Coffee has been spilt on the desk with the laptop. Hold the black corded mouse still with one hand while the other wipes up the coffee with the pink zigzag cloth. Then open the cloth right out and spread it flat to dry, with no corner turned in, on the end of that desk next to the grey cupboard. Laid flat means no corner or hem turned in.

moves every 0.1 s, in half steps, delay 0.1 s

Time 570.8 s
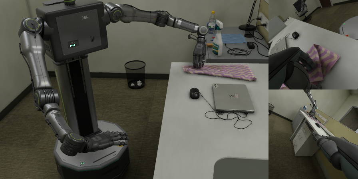C529 R456723494522596520570471565032t566623589i531666621m505679624r480666623l456637612e384666530 L605717721502600505534495594052t518479648i525409649m505409649r485409645l467406630e540634752

L496508502
L498496501i501499501
Lm499499501
hold
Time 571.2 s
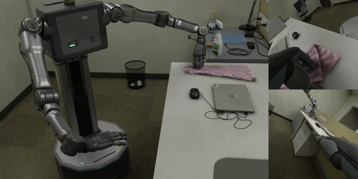C529 R456723494522596520570471565032t566623589i531666621m505679624r480666623l456637612e384666530 L605718720502600504535495594051t518479648i525410649m505410648r485409645l467406630e540635751

hold
L496498502
hold
Lt500497500i500504500m500503500r500503500l500503500
L495498498t500495500i500506500m500505500r500505500l500504500
L496498495t500495500i500506500m500505500r500505500l500505500
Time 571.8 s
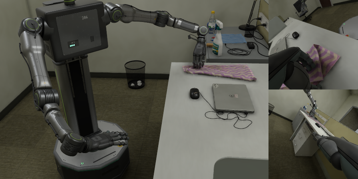C529 R456723494522596520570471565032t566623589i531666621m505679624r480666623l456637612e384666530 L605717720502600505534495594050t518479648i525410650m504410649r485409645l467407630e540635752

L495498493t500495500i500506500m500505500r500505500l500505500
L495498493t500496500i500506500m500505500r500505500l500505500
L494498492t500496500i500507500m500505500r500505500l500505500
L494498492t500496500i500507500m500505500r500505500l500505500
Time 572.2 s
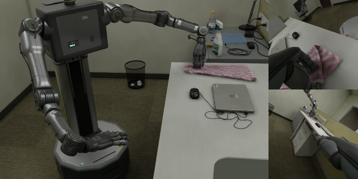C529 R456723494522596520570471565032t566623589i531666621m505679624r480666623l456637612e384666530 L604717719502600505535495594037t518473648i525418650m504417649r485416645l467414630e540634752

L494498492t500495500i500507500m500505500r500505500l500505500
L493498494t500495500i500507500m500505500r500505500l500505500
L493498494t500495500i500507499m500505500r500505500l500505500
L495498493t500495500i500507499m500505500r500505500l500505500
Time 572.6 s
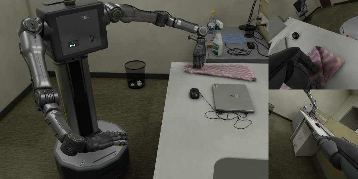C529 R456723494522596520570471565032t566623589i531666621m505679624r480666623l456637612e384666530 L604717718502600505535495594023t518467648i525427650m505424649r485423645l467421630e539634753

L495498493t499495500i500507500m500505500r500505500l500505500
L494498492t499495500i500505500m500505500r500505500l500505500
L494498492t500495500i500506500m500505500r500505500l500506500
L495498493t500494500i500507500m500505500r500505500l500506500
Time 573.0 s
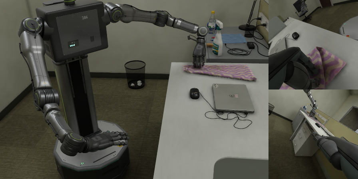C529 R456723494522596520570471565032t566623589i531666621m505679624r480666623l456637612e384666530 L603718717502600505534495594011t518461648i525434650m505430649r485429645l467426630e539634753

L493498494t500494500m500505500r500505500l500506500
L493498494t500494500i500505499m500505500r500505500l501506500
L492498492t500494500m500505500r500505500l501506500
L495498493t500494499m500505500r500505500l500506500
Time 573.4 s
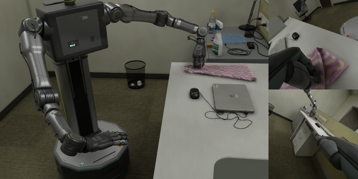C529 R456723494522596520570471565032t566623589i531666621m505679624r480666623l456637612e384666530 L603718715502600505535495594000t518455649i525441649m505436649r485435645l467434630e539634753

Lt500492499m500505500r500505500
Li499501500m500501500r500505500
Lt501489497i499505498m500501499
Lt502482494i499510496m501503498
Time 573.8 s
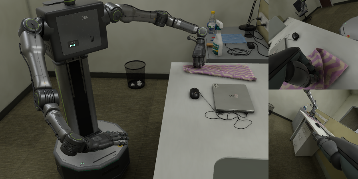C529 R456723494522596520570471565032t566623589i531666621m505679624r480666623l456637612e384666530 L602718715502600505535495594000t517452649i525440650m504441649r485441645l467440630e539634753

Lt503478491i499512495m501505497
hold
hold
L497482497
L494466496
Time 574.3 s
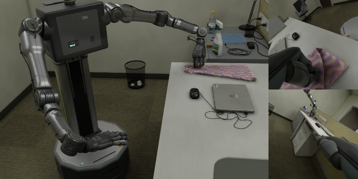C529 R456723494522596520570471565032t566623589i531666621m505679624r480666623l456637612e384666530 L602718715502600505535495594000t516450648i526443648m505442648r485443645l467440630e539634753

L493448494
L493440494t504479492
L494442496
L496452495
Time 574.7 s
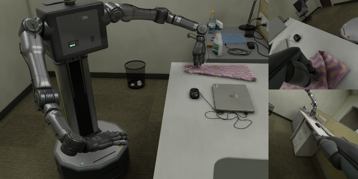C529 R456723494522596520570471565032t566623589i531666621m505679624r480666623l456637612e384666530 L602711714502600505535495594000t516450648i526443648m505442648r485443645l467440630e539628756

L495468498t502499500i499496501m500498501r500496500l501496500
hold
Ll500497500
L497496499t502498499i500497500
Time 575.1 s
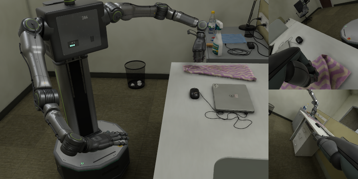C529 R456723494522596520570471565032t566623589i531666621m505679624r480666623l456637612e384666530 L602705713502600505534495594000t516452649i525441649m505440649r485440645l468437630e539622757

Lt502498499i501497500
hold
hold
Lt502497499
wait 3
Lt502496499
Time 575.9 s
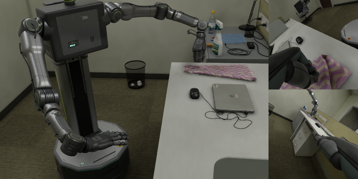C529 R456723494522596520570471565032t566623589i531666621m505679624r480666623l456637612e384666530 L602705713502600505535495594000t516452648i526442649m505440649r485439645l467436630e539622757

hold
hold
Lt501497499
hold
hold
hold
Lt502496499
hold
hold
Li501497500
Lt501497499
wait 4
Lm500501499
hold
Lt501496499
Li500497500
hold
hold
Li501497500
Li501497500
Li501496500
Li500496500
Li500496500
hold
hold
Lt501497499
hold
hold
Li501497500
Li501497500
hold
Li501496500
Li500496500
Li500496500
hold
Li501496500
Li501496500
Li501496500
Li501496500
Li501496500
Li500496500
Li500496500
Li500496500
Li501496500
Li501496500
Li501496500
Li501496500
Li501496500
Li500496500
Li500496500
Li500496500
Li501497500
Li501497500
Li501496500
Li500496500
Li500496500
Li501496500
Li501496500
Li501496500
Li500496500
Li500496500
Li501497500
Li501497500
hold
Li500496500
Li500496500
Li500496500
Li501496500
Li501496500
Li501496500
Li501496500
Li501496500
Li500497500
Li500497500
Li501494502
L496498502500496500500t501501499i501492501m500496500r500495500l500496500
L495498504500490500500t501513500i501484502m500486501r500488500l500490500
L494500507500478500500t500521500i500477500m500481501r500483500l500481500
L495502509498468501500t500521501i500479499m500486500r500481500l500485500
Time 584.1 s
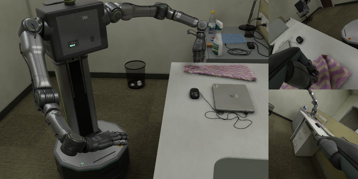C529 R456723494522596520570471565032t566623589i531666621m505679624r480666623l456637612e384666530 L602705713502600505533495594002t516455647i526435651m505435649r485434645l467432630e539621757

L493504509497460499500t501512500i499486499m500488500l501490500
L493504509497456499500i499495499l500493500
L492504512497454499500t501501500i499500499
L492504512497454499500
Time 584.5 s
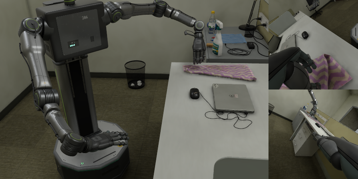C529 R456723494522596520570471565032t566623589i531666621m505679624r480666623l456637612e384666530 L601706714501600504512496599041t517474648i526414650m505417649r485416645l467415630e536617762

L492504512497454499500t500499500
L493504509497452499500
L493504509497452499500t501499500
L493506509497452499500
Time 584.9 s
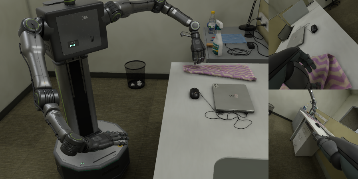C529 R456723494522596520570471565032t566623589i531666621m505679624r480666623l456637612e384665530 L600708716499600503485497599041t517474648i525415649m505415649r485415645l467412630e533609766

L493510509497456499500
L494516507497460499500
L495520504497468499500
L496522502499478498500
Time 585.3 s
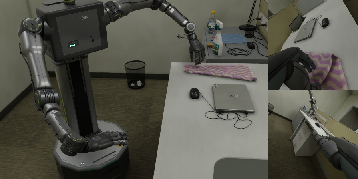C529 R456723494522596520570471565032t566623589i531666621m505679624r480666623l456637612e384665530 L600710717499600502459498591040t518474648i525415649m505415649r485415645l467412630e531605768

L496524502499488498500
L496526500
L496522502
hold
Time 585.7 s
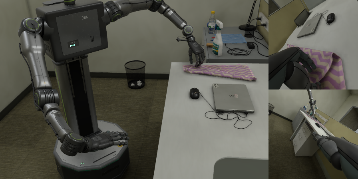C529 R456723494522596520570471565032t566623589i531666621m505679624r480666623l456637612e384665530 L600714718499600501450499587040t518474648i525415649m505415649r485415645l467412630e529609770

hold
hold
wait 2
L498500501
L498502501
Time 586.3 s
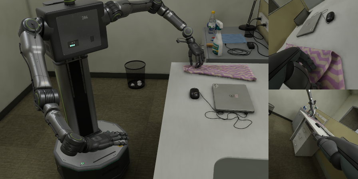C529 R456723494522596520570471565032t566623589i531666621m505679624r480666623l456637612e384665530 L600716718499600501450499587040t518474648i525415649m505415649r485415645l467412630e529612770

L498506501
L496506502
L496506502
L496506502
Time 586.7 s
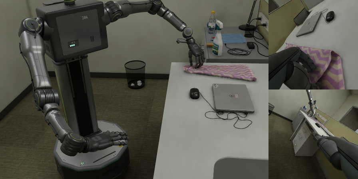C529 R456723494522596520570471565032t566623589i531666621m505679624r480666623l456637612e384665530 L600718718499600501450499587040t518474648i525415649m505415649r485415645l467412630e528614770

L496496502i500501500
hold
hold
hold
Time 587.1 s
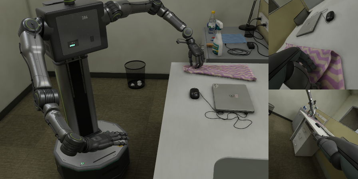C529 R456723494522596520570471565032t566623589i531666621m505679624r480666623l456637612e384665530 L600718718500600501450499587040t518474648i525415649m505416649r485415645l467412630e528614770

hold
Li499500500
Lm499499500
L496500502497500497500
L497500503491500495500
L497500503491500495500
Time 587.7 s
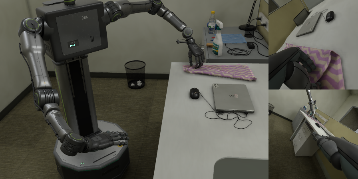C529 R456723494522596520570471565032t566623589i531666621m505679624r480666623l456637612e384665530 L600718718500600501450499587040t518474648i524415649m504415649r485415645l467412630e528614770

L497500503494500496500i501500500
Lm501499500
hold
hold
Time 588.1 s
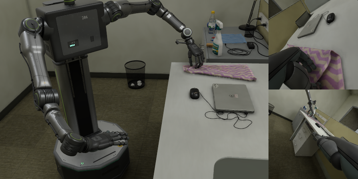C529 R456723494522596520570471565032t566623589i531666621m505679624r480666623l456637612e384665530 L600718718502600497450504587040t518474648i525416649m504415649r485415645l467412630e527615771

L499498498t500499500i500501500m500501500r500502500l500501500
L500498496t500496500i500504500m500504500r500505500l500504500
L501498493t500495500i500505500r500505500
L501498493i500505500m500504500r500506500l501505500
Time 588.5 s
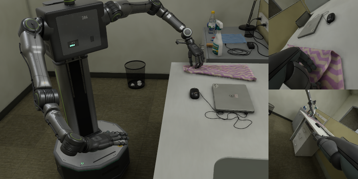C529 R456723494522596520570471565032t566623589i531666621m505679624r480666623l456637612e384665530 L600718717502600497450504587036t518472648i525418649m505417649r485418645l467415630e527615771

L501498493t500496500i500505500m500504500r500506500l501505500
L501498493t500496500i500505500m500504500r500506500l500506500
L501498493i500505500m500504500r500506500l500506500
L501498493t500496500i500505500m500504500r500506500l500506500
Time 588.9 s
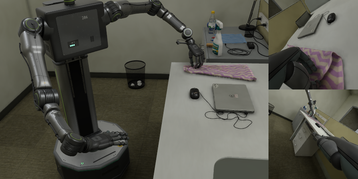C529 R456723494522596520570471565032t566623589i531666621m505679624r480666623l456637612e384665530 L601718716502600497450504587026t518467648i525424649m505423649r485426645l467421630e527616771

L502498495t500496500i500505500m500504501r500506500l500506500
L501498493t500496500i500505500m500504501r500506500l500506500
L501498493t499495500i500505500m500504500r500506500l500506500
L501498493t499495500i500506500m500505500r500506500l500506500
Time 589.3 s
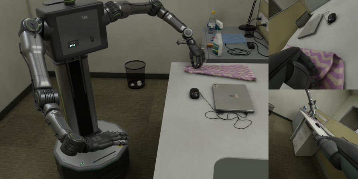C529 R456723494522596520570471565032t566623589i531666621m505679624r480666623l456637612e384665530 L601718715502600497450504587016t518463648i525430649m505428649r485433645l467429630e528617770

L501498493t500495500i500506500m500505500r500506500l500506500
Lt500495500i500506500m500504500r500506500l500506499
L498498496t500495500i500506500m500505500l501506499
Lt500494500i500506499m500505500
